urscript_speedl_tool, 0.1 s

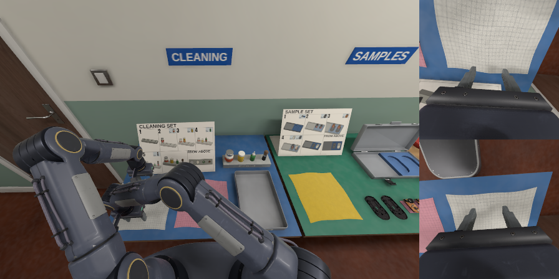R -324 744 236, 0 100 0, -100 0 -5, 60. L -334 743 428, 0 100 0, -100 0 -5, 60. Base. Camera 805, 0 71 70, 100 0 0

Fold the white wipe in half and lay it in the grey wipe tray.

speedl(in_tool([0.003, 0.004, 0.045, 0.00, 0.00, 0.00]), a=5) # right
rq_move(115) # right
speedl(in_tool([0.003, -0.004, 0.060, 0.00, 0.00, 0.00]), a=5) # left
rq_move(117) # left
set_base([0.000, 0.000, 0.00])
